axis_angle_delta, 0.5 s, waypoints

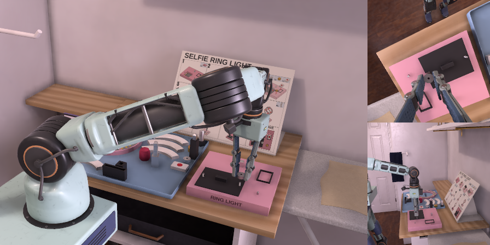R 464 -291 84, 0 0 -100, 11 99 0, 24. Base. Camera -559 -526 754, 82 34 -45, 41 -91 5

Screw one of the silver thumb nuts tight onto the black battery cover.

position: 0.0 0.0 -1.0; rotation: -0.91 -0.42 -0.01 0.4; gripper: 0.0
base: 0.0 0.0 0.0
